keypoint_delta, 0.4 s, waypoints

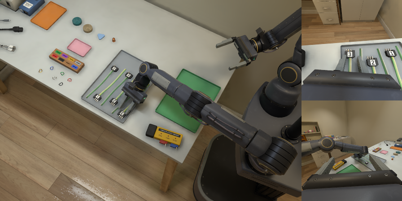R 357 1072 803, -93 10 -36, -36 -2 93, 110. L -74 1336 681, -50 68 -54, -74 -1 67, 34. Camera 1358, 3 88 48, 100 -4 0

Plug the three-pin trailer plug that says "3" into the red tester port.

R500500500500500501500500501 L494501504509501492491501509
